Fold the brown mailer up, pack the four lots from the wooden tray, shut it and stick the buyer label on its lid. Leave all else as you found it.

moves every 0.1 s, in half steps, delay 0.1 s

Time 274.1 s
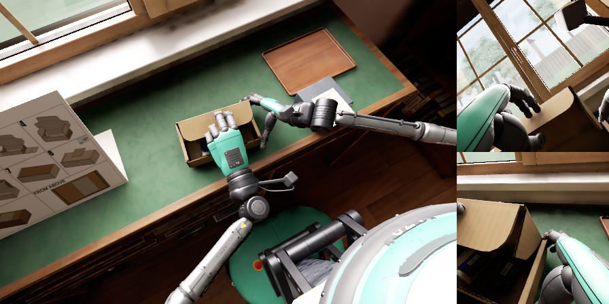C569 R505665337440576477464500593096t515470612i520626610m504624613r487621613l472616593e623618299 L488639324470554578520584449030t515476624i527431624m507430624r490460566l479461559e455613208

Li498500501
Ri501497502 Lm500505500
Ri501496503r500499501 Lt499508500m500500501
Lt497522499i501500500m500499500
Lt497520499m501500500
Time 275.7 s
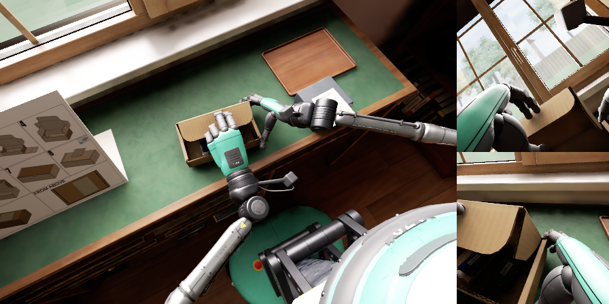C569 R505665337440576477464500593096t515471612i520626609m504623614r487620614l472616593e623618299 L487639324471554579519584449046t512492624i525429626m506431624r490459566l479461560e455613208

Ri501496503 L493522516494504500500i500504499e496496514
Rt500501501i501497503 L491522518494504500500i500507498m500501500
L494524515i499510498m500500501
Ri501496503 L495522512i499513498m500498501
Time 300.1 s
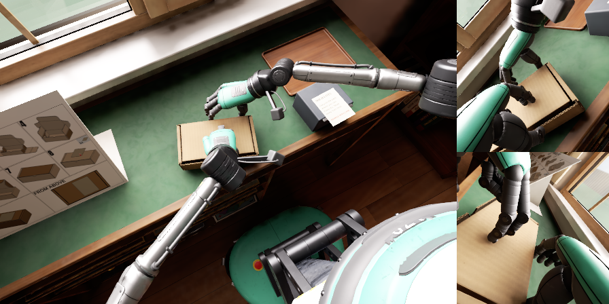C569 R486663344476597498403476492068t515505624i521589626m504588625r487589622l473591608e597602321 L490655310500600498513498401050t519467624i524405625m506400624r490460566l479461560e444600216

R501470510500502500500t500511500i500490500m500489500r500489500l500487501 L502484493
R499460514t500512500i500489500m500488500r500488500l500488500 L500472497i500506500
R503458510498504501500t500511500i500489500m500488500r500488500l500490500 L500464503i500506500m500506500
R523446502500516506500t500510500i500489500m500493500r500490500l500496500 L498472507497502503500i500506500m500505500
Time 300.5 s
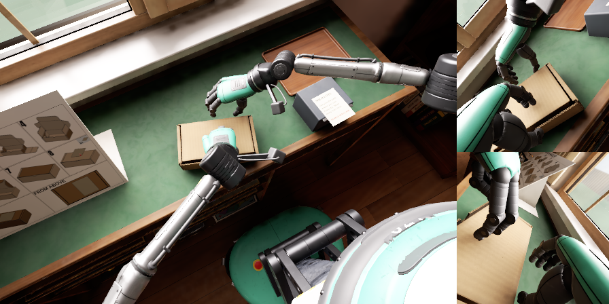C569 R486658346476597498403476493046t515516625i521578626m504576625r487578622l473577609e598600323 L490652309500600495513495401044t515468624i524411625m507406625r490460566l479461560e443600217

R542430491502528512500t500508500i500494500m500495500r500495500l500496500 L496482514497504505500t500503500i500506500m500505500
R554422481502536514500t500503500i500496500m500497500r500497500l500496500 L495490519497506505500t500505500i500506500m500505500
R557426478502538514500t500502499i500497499m500499500 L495492519497506505500i500505500m500505500
R570454478504538515500t501511497i500492498m500496499 L494492518497506505500t500504500i500505500m500505500
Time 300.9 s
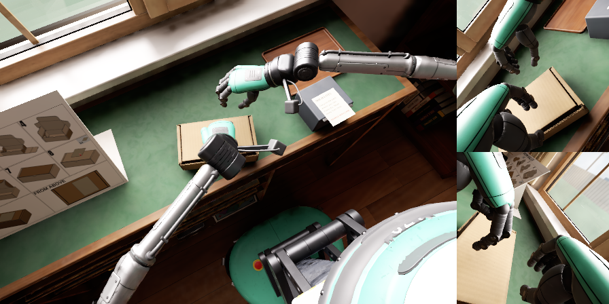C569 R494644344469595504406469511030t515524625i521569626m504569625r487570622l473572609e612597324 L489648312497600493510493401040t515472624i524419625m507413625r490460566l479461560e443599220

R583484477510536515500t500503500i500498500m500499500 L493492519498506507500t500504500i500505500m500505500
R593504477513536515500t501508498i500496499m500498499 L493494519498506507500i500505500m500505500
R596504477513536515500t500495502i500504501m500501501 L494494518498506507500t500503500i500504500m500505500
R596506477513536515500t500495501 L494492518498506504500t501503500i500504500m500505500
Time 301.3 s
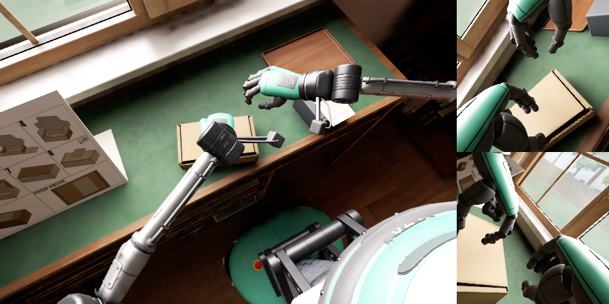C569 R513639340461590521417456534019t516531623i521565624m504567625r487569622l473571609e636604308 L487647316492599491506491401038t514476624i524426625m507421625r490460566l479461560e444599225

R594506478514536514500 L494492518498506504500i500504500m500505500
R593508477513538513500i500501500 L493492519498506507500t500502500i500504500m500505500
R593508477513538513500e551526353 L494494518498506507500i500504500m500505500
R593508477514538514500e537522336 L493492519498506507500t500501500i500504500m500505500
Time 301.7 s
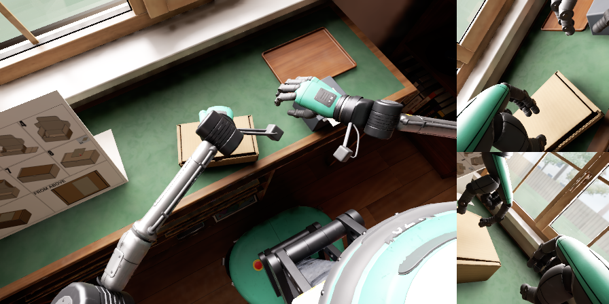C569 R529640337459584536430446547027t515526624i521568625m504568626r487569622l473571609e647607291 L486645319488599490502490401035t515479624i524431625m506426625r490460566l479461560e444598228

R594508478514538514500e519514317 L494494518497506505500t500501500i500504500m500505500
R594508478514538514500 L493492516498506507500i500504500m500505500
R593508480513538513500 L493494516498506507500i500504500m500505500
R581510482511534509500e440488310 L494494515498504504500i500504500m500505500
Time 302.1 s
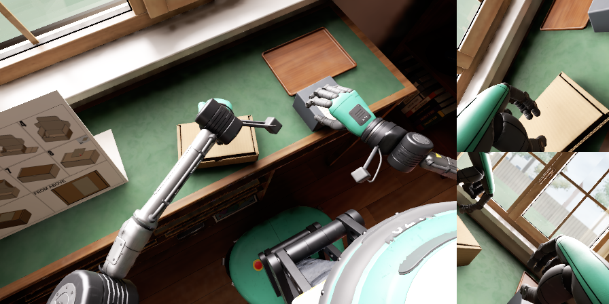C569 R547640333461575554450434556027t515526624i521568625m504568626r487569622l473571609e652610257 L485644322484598489499488401030t515480624i524436625m506433625r490460566l479461560e445598232

R568510485509528508500e432482351 L495494512498504504500i500504500m500505500
R558512488507524505500e448476397 L496496511i500504500m500505500
R564514486505526506500e497466450 L496498514498504504500i500505500m500505500
R577508483509530511500e545454494 L496494517498506504500i500505500m500505500
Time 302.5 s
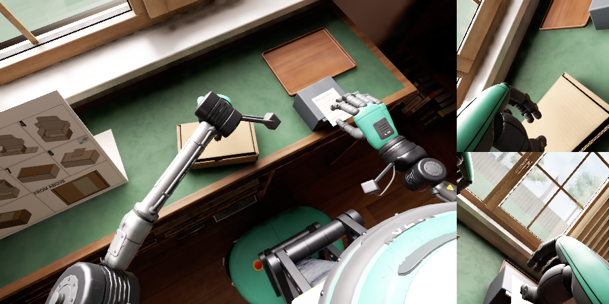C569 R562641331470569565467428561027t515526624i521568625m504568626r487569622l473571609e642605225 L483643325481597488496487401024t515480624i524442625m506440625r490460566l479461560e446597235

R568504482510526512500 L496494514498504504500i500505500m500505500
R539500491508516506500 L499496508500502503500i500505500m500505500
L500498503i500505500m500505500
R500502500 Lt500497500i500501500m500501500
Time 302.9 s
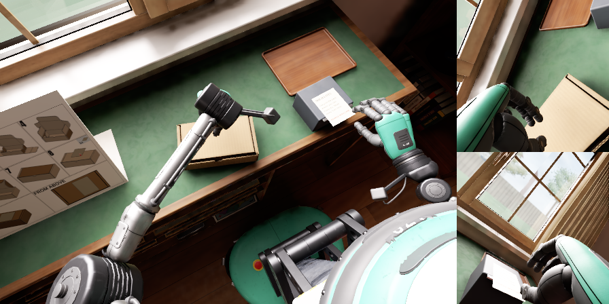C569 R572641329474564572478423560027t515526624i521568625m504568626r487569622l473571609e649599226 L483643327478597487494486401018t515480624i524447626m506446625r490460566l479461560e446597237

Lt501487498i499505498m499504498r500500499l500500499
Lt500496500i500501500m500502500r500501500l500501500
Lt500495501r500500501
Lt500497501r500500501
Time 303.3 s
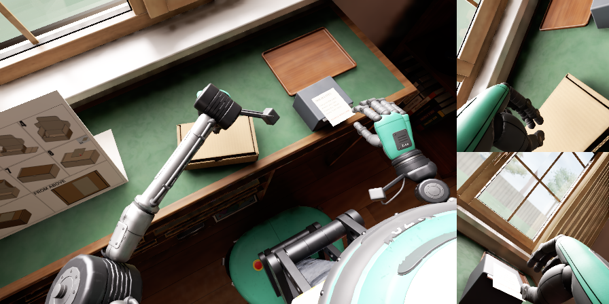C569 R571641329475564572478423560027t515526624i521568625m504568626r487569622l473571609e648600226 L483642327478597488494486401008t515473624i524450625m506449625r490460566l479461560e446597237

Lt500494500m500501500l500499500
Lt500493500
Lt500494500
Lt500495500
